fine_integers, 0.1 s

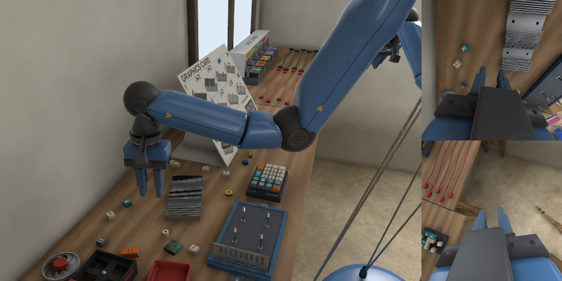R 412 -398 191, 50 -27 -82, -48 -88 0, 28. L 379 574 76, 0 -1 -100, -73 -68 1, 28. Base. Camera -238 895 564, 69 -56 -47, -63 -78 0
41158,-39780,19136,27808,-7055,8617,2753,37901,57417,7598,28740,-12520,41,2767,0,0,0

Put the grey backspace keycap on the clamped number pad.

41126,-39794,19139,27801,-7059,8617,2753,37463,63696,7668,27940,-14260,-99,2767,-10,-8,0
